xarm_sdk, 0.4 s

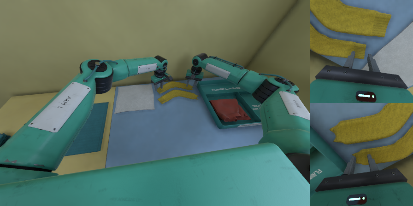R 687 -369 35, 0 1 -100, 44 90 1, 38. L 692 -121 35, 0 0 -100, -45 89 0, 40. Base. Head -8 52. Camera 131 -13 586, 61 -8 -79, -14 -99 0
right.set_servo_cartesian([687.2, -368.9, 35.3, 179.6, -0.1, 154.2])
right.set_gripper_position(296)
left.set_servo_cartesian([692.3, -120.6, 34.6, 179.9, 0.3, -153.4])
left.set_gripper_position(310)
base.move(0.0, 0.0, 0.0)
head.move(-7.9, 52.0)

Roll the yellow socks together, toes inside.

right.set_servo_cartesian([689.1, -369.6, 25.5, 179.6, -0.2, 154.5])
left.set_servo_cartesian([692.5, -120.5, 24.8, 179.9, 0.3, -153.9])
left.set_gripper_position(306)
